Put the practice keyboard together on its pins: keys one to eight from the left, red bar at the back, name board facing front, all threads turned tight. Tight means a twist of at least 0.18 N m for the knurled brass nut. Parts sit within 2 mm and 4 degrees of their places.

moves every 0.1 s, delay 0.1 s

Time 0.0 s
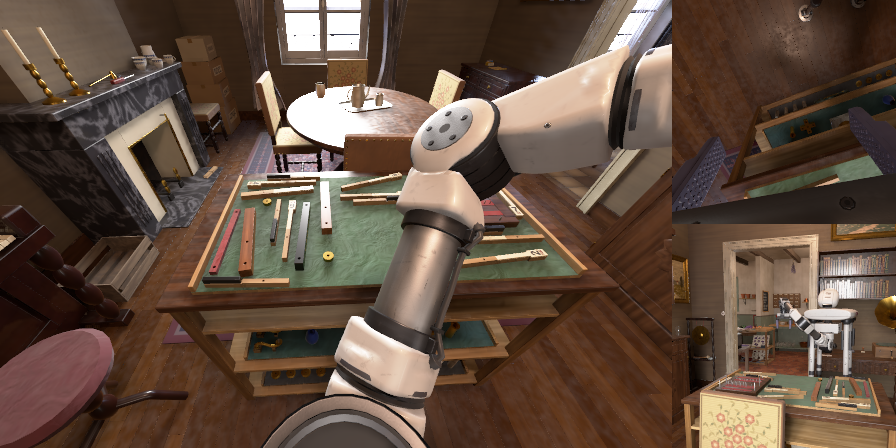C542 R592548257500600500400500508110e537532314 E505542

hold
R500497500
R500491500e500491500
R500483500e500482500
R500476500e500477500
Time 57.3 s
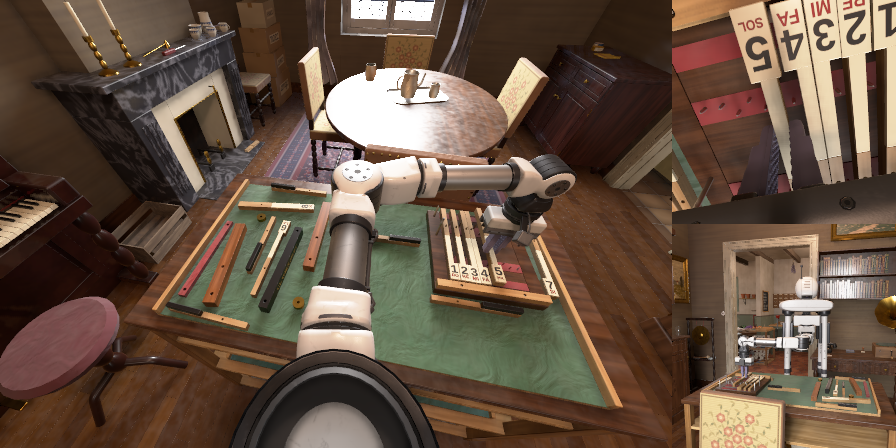C548 R601630344501600500401501517012e511574336 E499547

R499510500
R500507500e498507500
hold
hold
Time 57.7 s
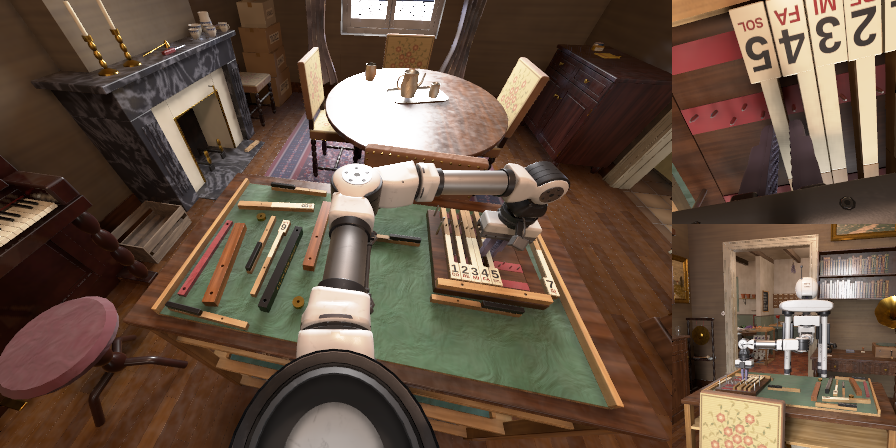C548 R601632344501600500401501517012e510575336 E499547

hold
hold
R500501500500500500510
R500501500500500500505
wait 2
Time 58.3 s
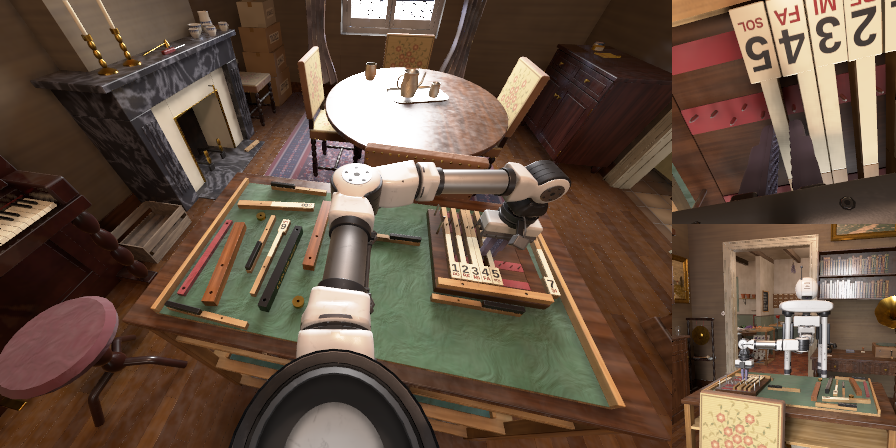C548 R601632344501600500401501517015e510576336 E499547

R500500500
hold
hold
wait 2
R500494500
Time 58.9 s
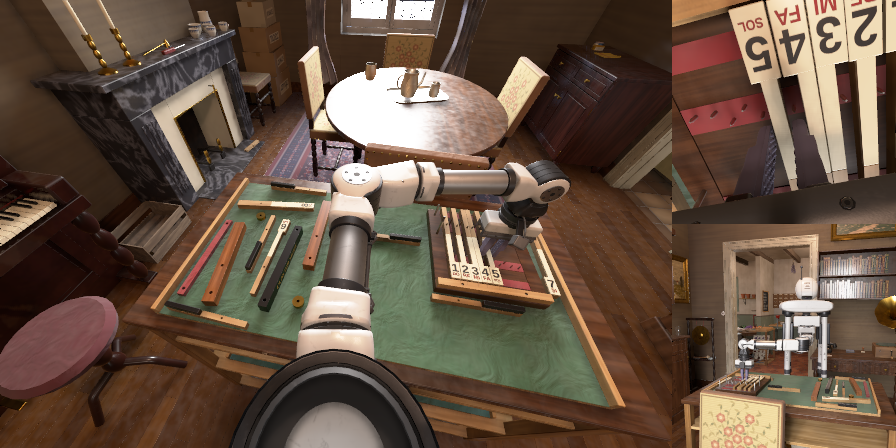C548 R601632344501600500401501517017e510576336 E499547

R499487500500500500504
R495484501500497500500
R489484501500493500500
R476490502500485500500
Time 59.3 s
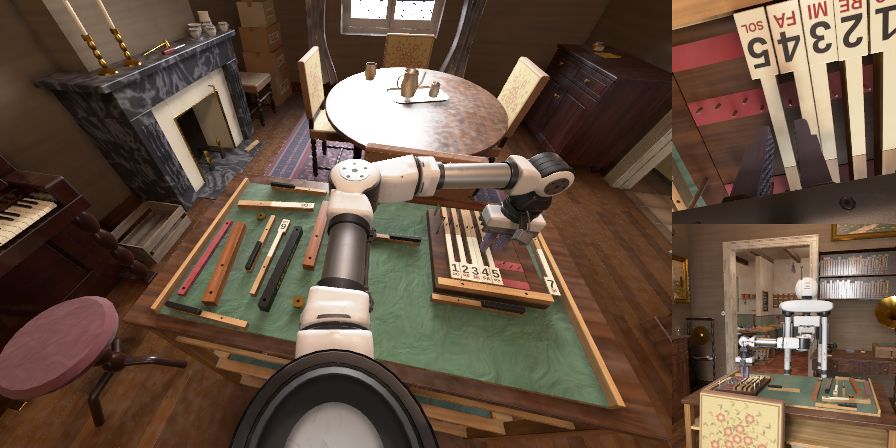C548 R599627344501600500401501514021e509574336 E499547

R463496503500477500500
R452500504500470500500
R446500504499466500500
R444500504499464500500
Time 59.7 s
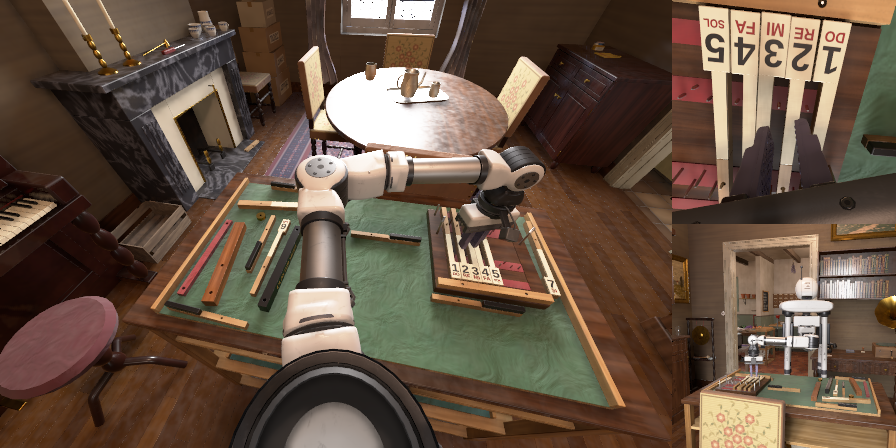C548 R583625345501600501403501477021e495572336 E499547

R443500505500464501500
R443500505500464501500
R443500504499464500500e449501482
R443500504499464500500e448502478
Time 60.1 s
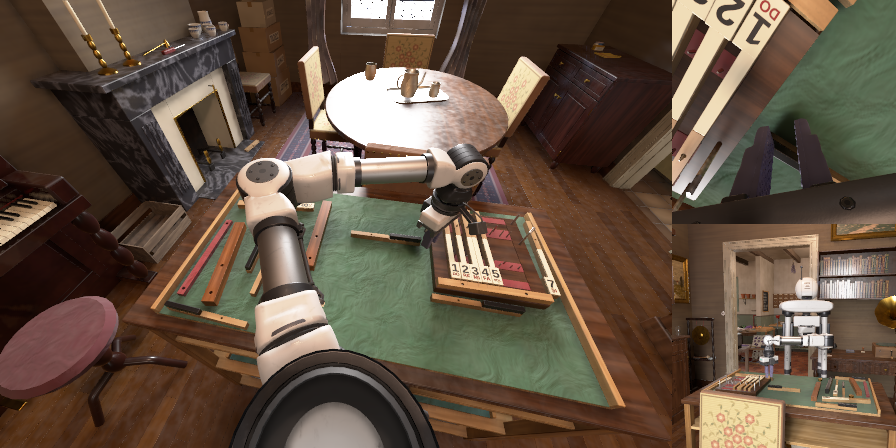C548 R558625347500600501428501431021e472570331 E499547

R443500505499464501500e452501476
R443499505500464501500e455499473
R444500504500464500500e455498469
R443500504500464500500
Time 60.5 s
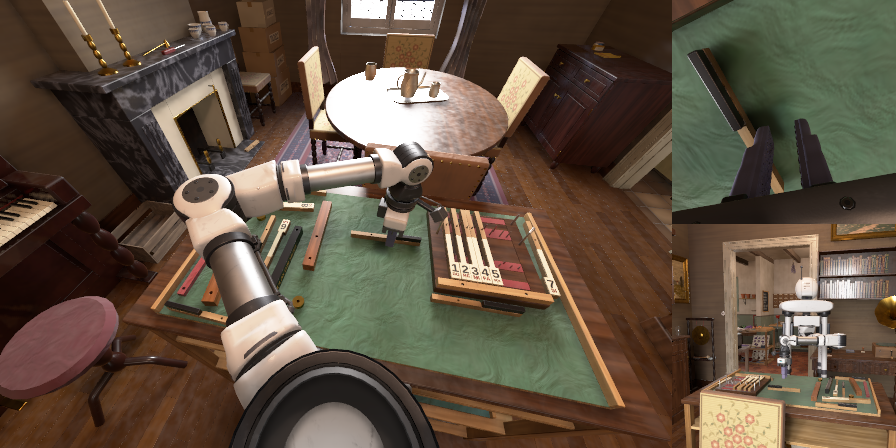C548 R533625349500600501474501404021e451571321 E499547

R443500505499464501500
R444500505499464501500
R444500505500464500500
R443500504500465500500
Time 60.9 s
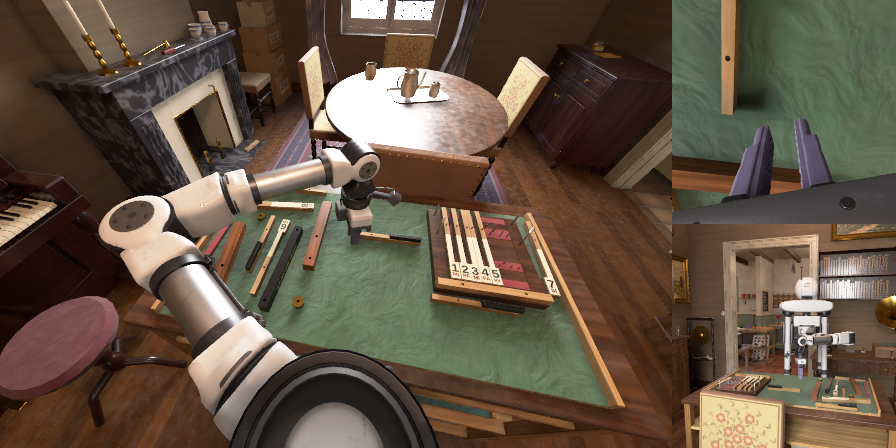C548 R509625351500600500527500404021e434570306 E499547

R443500504500465500500
R443500505500464501500
R443500505500464501500e482500467
R444500505500465500500e484502468
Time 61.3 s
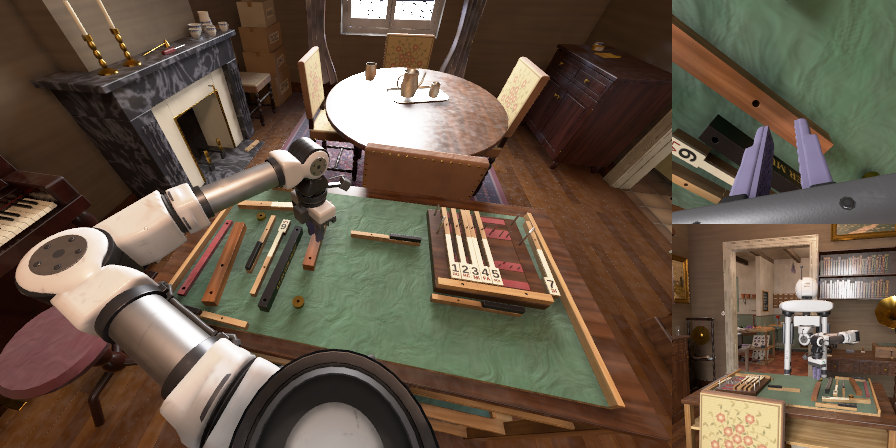C548 R485625353500600500572500431021e422569290 E499547

R446500505500466500500e488501473
R453500504500470501500
R463501503500476501500
R477501502500485500500
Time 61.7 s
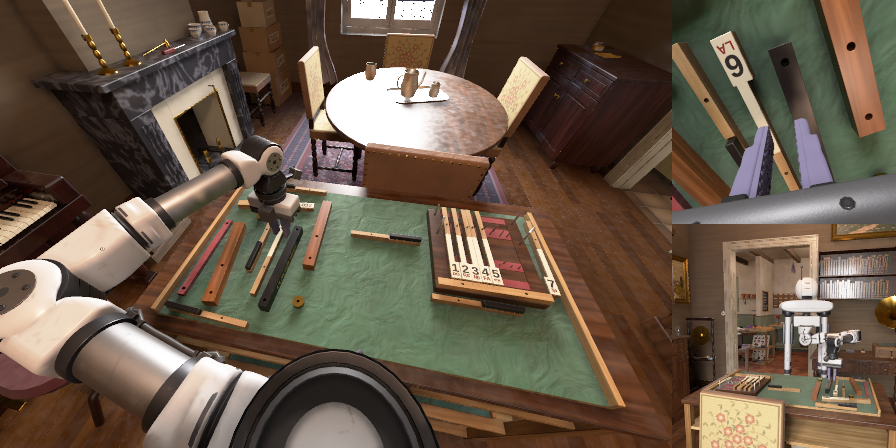C548 R463625355500600500596500472021e417569278 E499547

R488500501500493500500
hold
hold
hold
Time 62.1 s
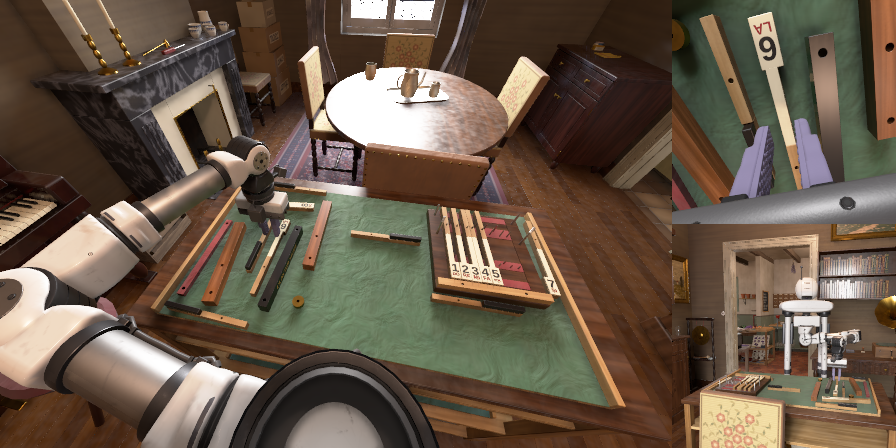C548 R458625355501600500598499482021e416569275 E499547

R500506500
R499514500500500501500
R499520500
R500523500
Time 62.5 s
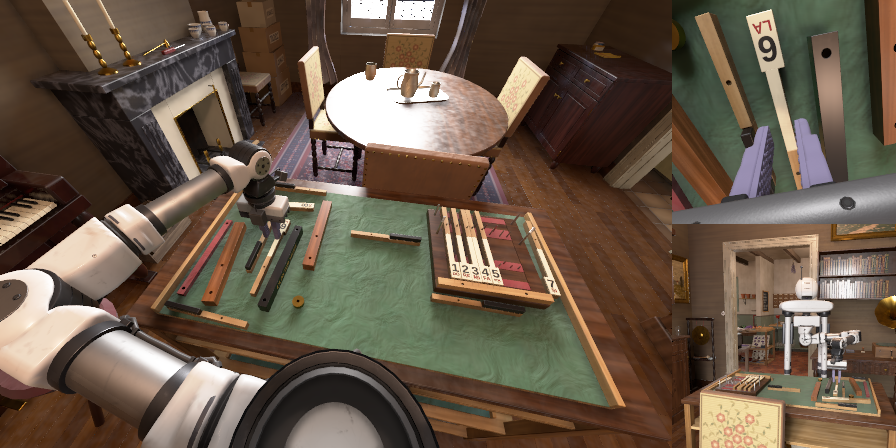C548 R458629355500600500598500482021e416570275 E499547

R500521500
R500518500
R500512500
R500507500
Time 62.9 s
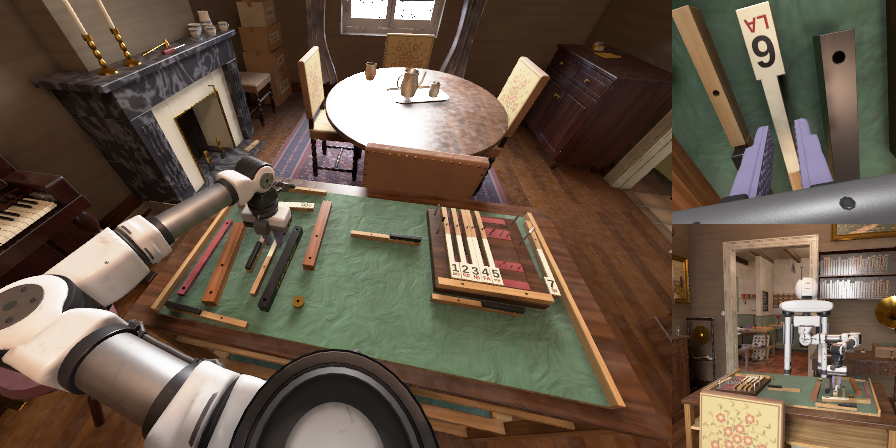C548 R458637355500600500598500482021e415574276 E499547

R500503500
hold
hold
hold
R500500500501500500479
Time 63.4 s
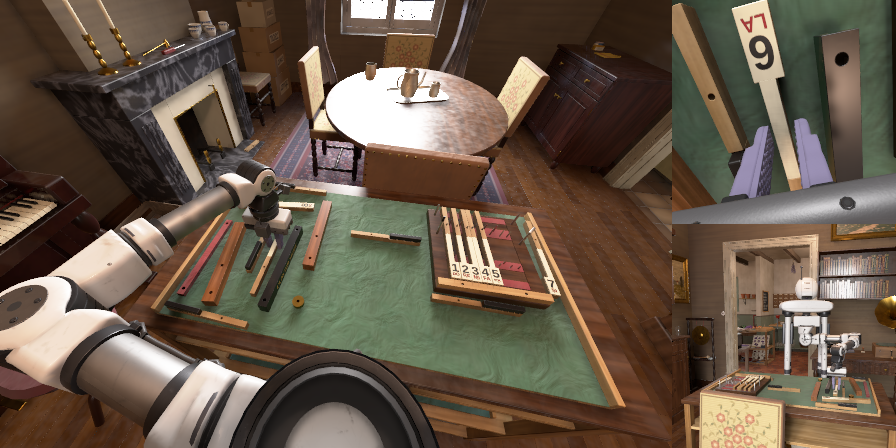C548 R458639355500600500598500482021e415575276 E499547

hold
hold
hold
hold
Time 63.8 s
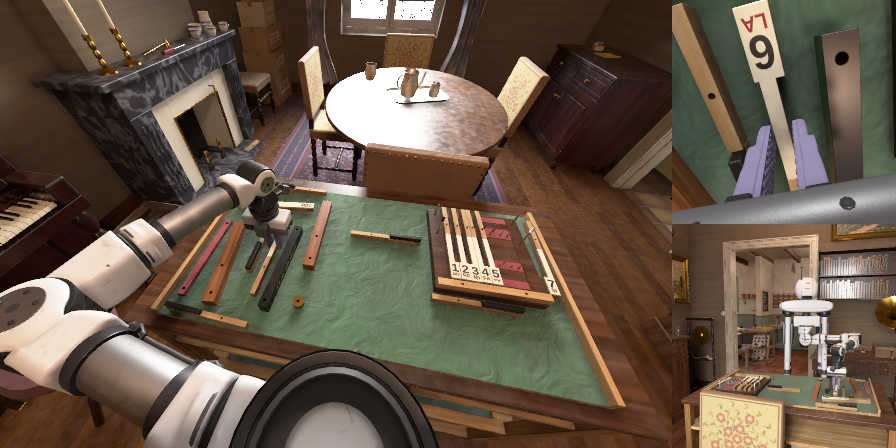C548 R458639355500600501598500482012e415575275 E499547

hold
R500495500
R500488500
R504473500500503500500
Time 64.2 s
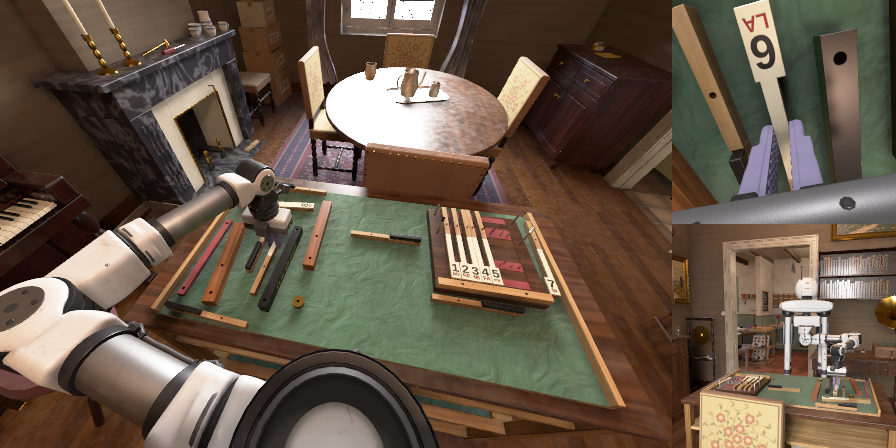C548 R458637355500600501598500482012e415574275 E499547

R512455499499507500500
R524447499499514500500
R537452497500522500500
R548467496500529500500
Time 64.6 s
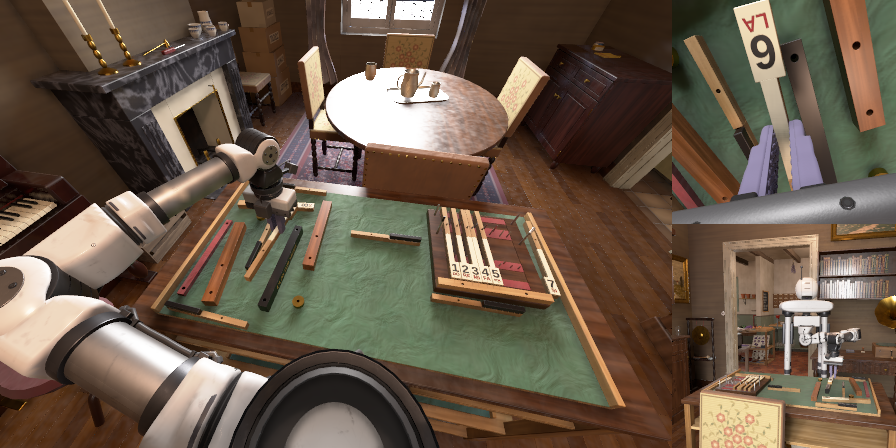C548 R465619355500600500594500467012e417566277 E499547

R555484495500533500500e514496529
R559496495499535500500e516503534
R559500495499535500500
R559500496500535499500
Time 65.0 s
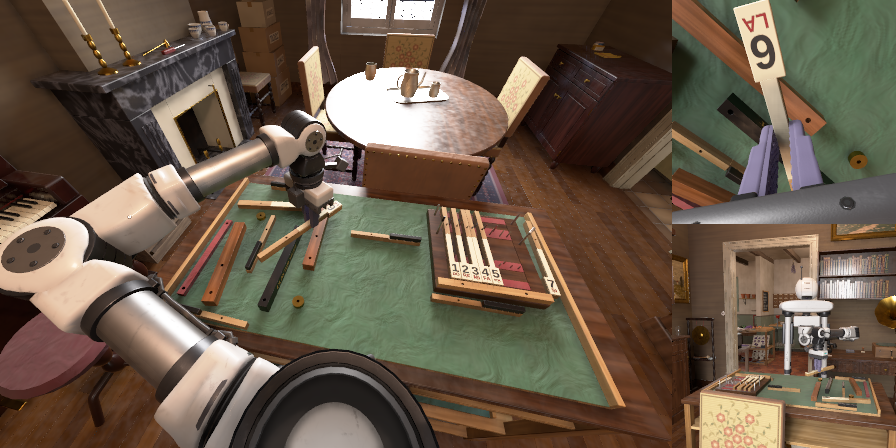C548 R489613352499600500567501426012e423563289 E499547

R559500495500535499500
R558500495500535500500
R558500495500536500500
R559500495500536499500
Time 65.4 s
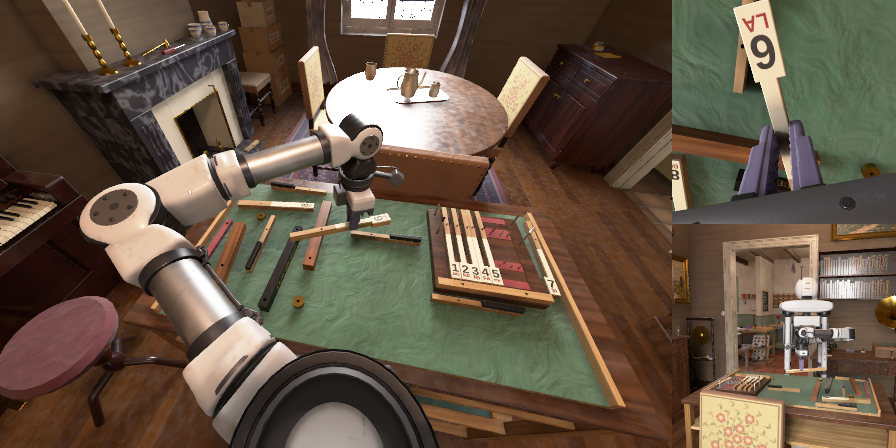C548 R514612350499600501521501402012e434563305 E499547

R559500495500535499500
R558500495500535500500
R558500495500535500500
R559500495500535500500
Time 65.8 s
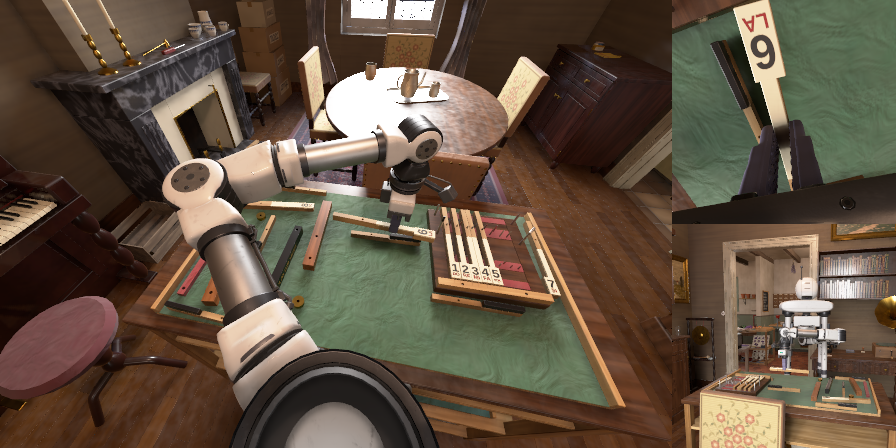C548 R539612348499600500468500405012e451563320 E499547

R559500495500535499500
R558500495500535499500
R558500496501535500500
R559500496501535500500
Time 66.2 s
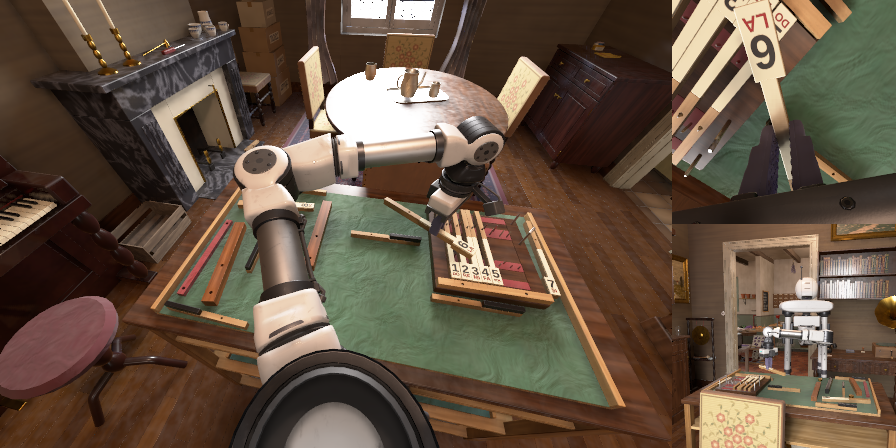C548 R565612346500600500425500434012e473564331 E499547

R559500495500535499500
R558501495500535499500
R557503495501535499500
R552511496501532500500
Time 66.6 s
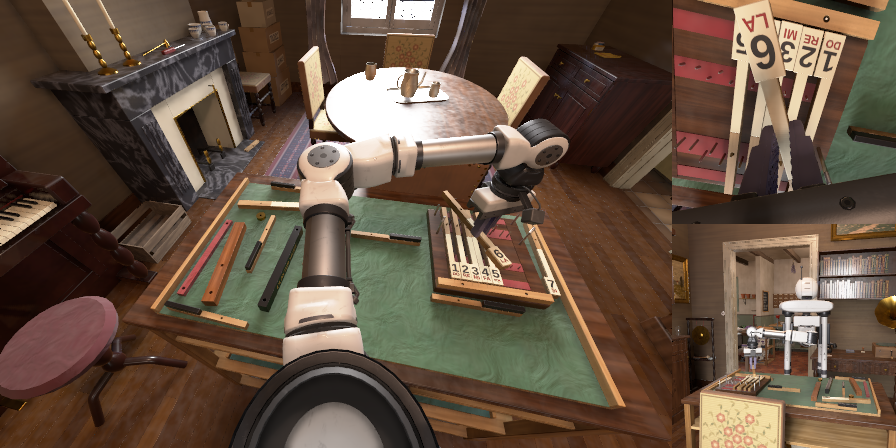C548 R590613344501600500402501480012e497565336 E499547

R543523496500526500500
R530527498500518499500
R517522499500510499500
R507512500501505499500
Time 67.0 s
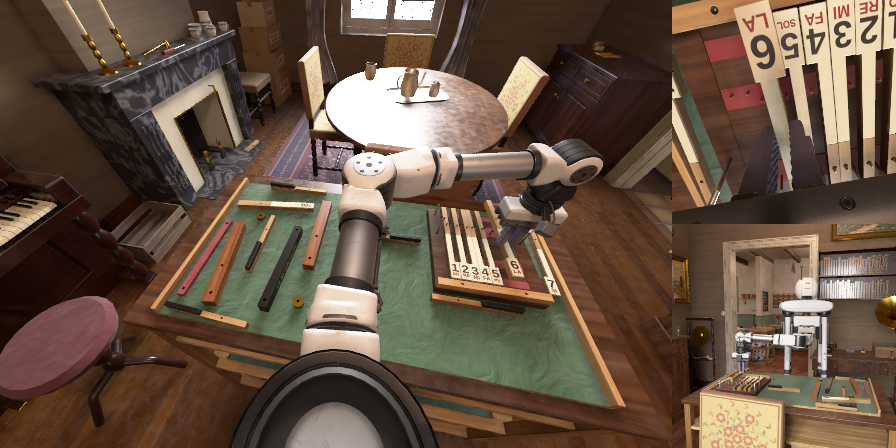C548 R606622342501600500401501514012e515570335 E499547

R502505500
R500501501500500500500
hold
hold
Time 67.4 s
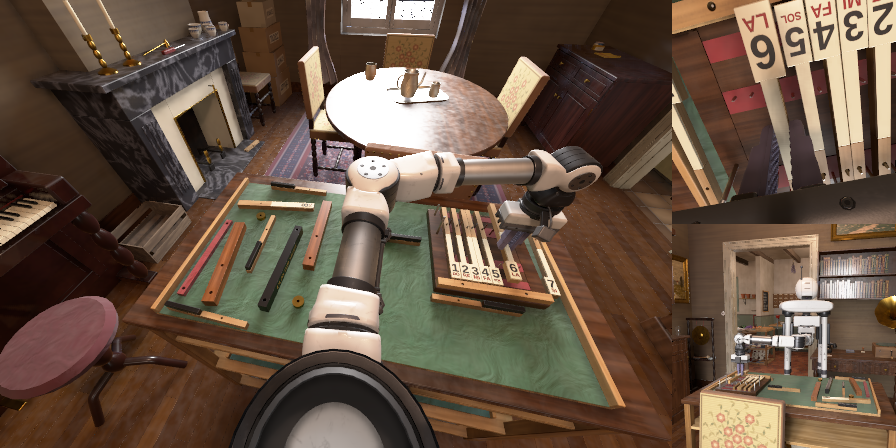C548 R608624342501600500401501517012e517571335 E499547

R499500500
R500502500
R500504500
R500506500
R500508500
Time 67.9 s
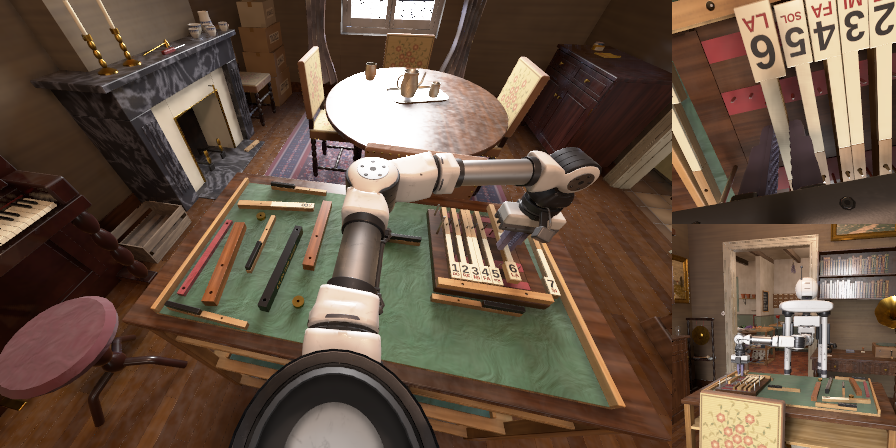C548 R607625342501600500401501517012e517572335 E499547

R500510500
R500512499
R499513499
R499511500
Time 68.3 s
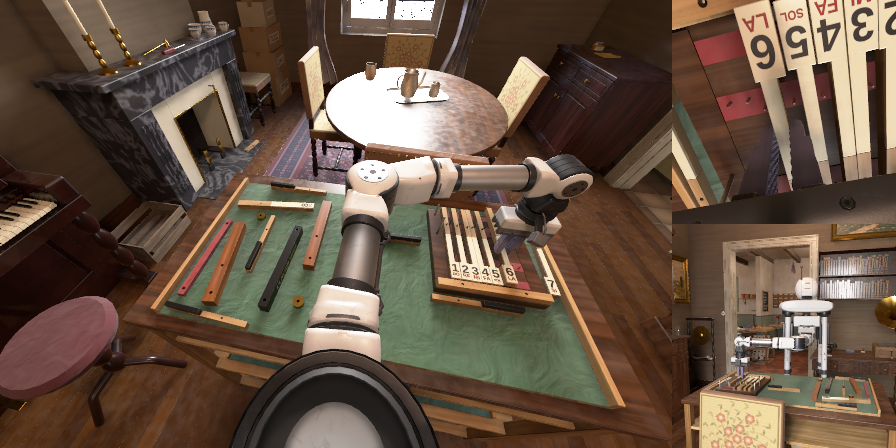C548 R608629342501600500401501517012e517574335 E499547

R500507501e499506500
Re499505500
hold
hold
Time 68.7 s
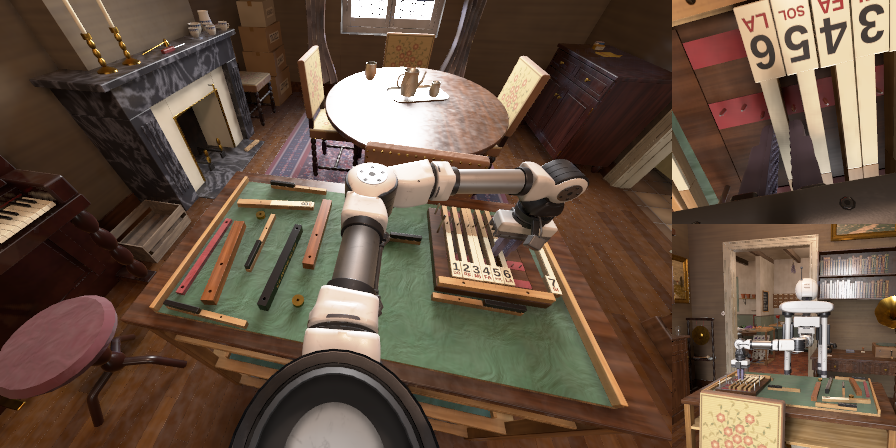C548 R607631342501600500401501517012e517575335 E499547

R500501499
R500500499500500500510
R500500500500500500505
hold
hold
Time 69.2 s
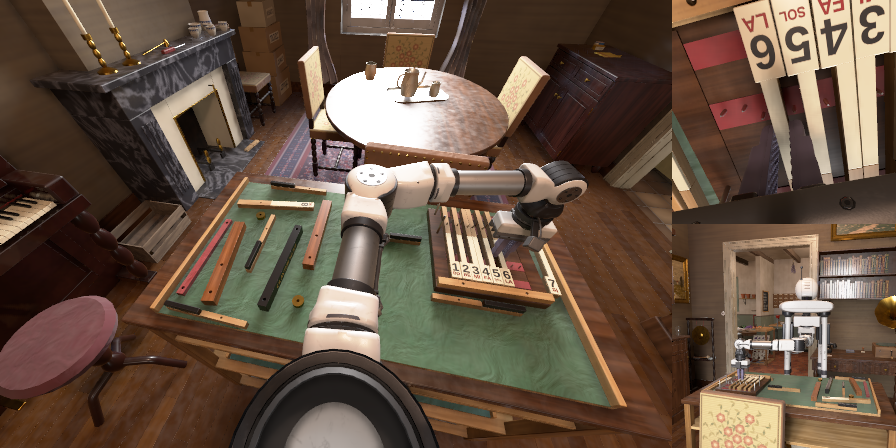C548 R607631342501600500401501517012e517576335 E499547

hold
hold
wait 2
R500494500
R499488502500500500483
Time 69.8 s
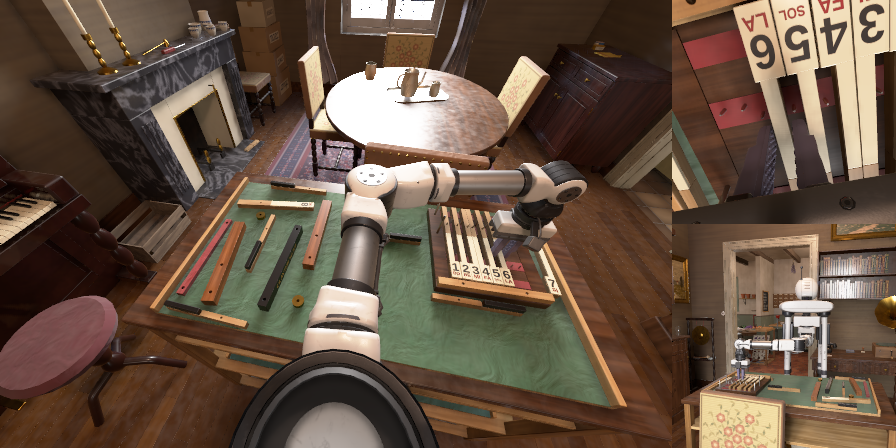C548 R607631342501600500401501517017e517576335 E499547

R497484509
R494484518
R489489532500501500500
R485496545500502500500
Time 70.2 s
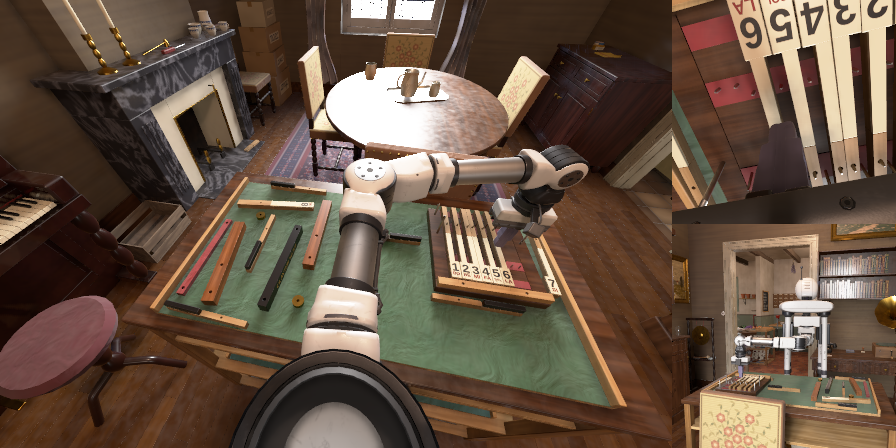C548 R605625348501600500401501517000e516573335 E499547

R482500554
R481501558500502500500
R480500559
R481500557500502500500
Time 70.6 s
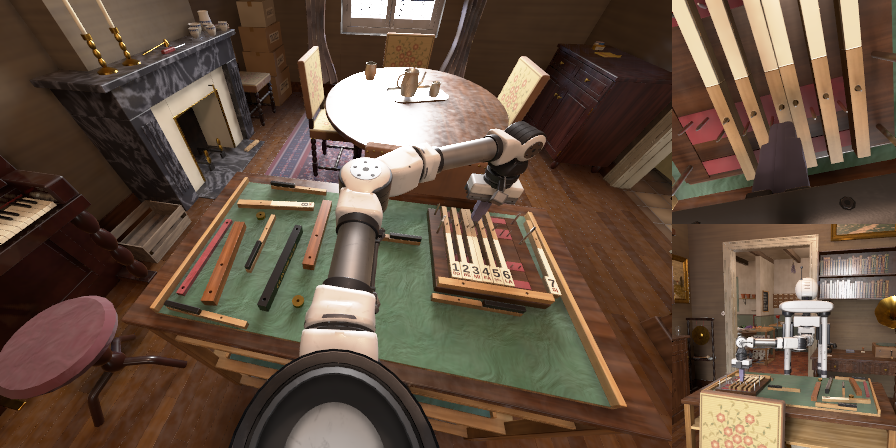C548 R598624371501600500402501520000e514572336 E499547

R483500549
R487500539501501501500
R492500525
R497500512501501500500
